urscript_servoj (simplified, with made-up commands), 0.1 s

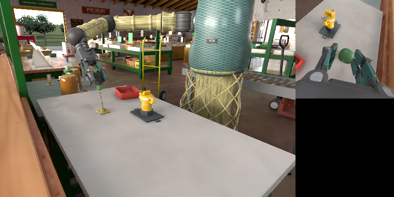R joints 86 69 83 95 -55 -56 -63, 771 -369 148, 17 64 -75, 97 -26 0, 50. Torso joints 697. Camera 1374 209 331, -84 -45 -32, -48 88 2
servoj([1.5042, 1.1999, 1.4571, 1.6552, -0.9642, -0.9738, -1.1013])
rq_move(141)
set_torso([0.697])

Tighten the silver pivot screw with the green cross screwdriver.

servoj([1.5682, 1.1622, 1.4249, 1.6784, -1.1530, -1.0583, -0.9348])
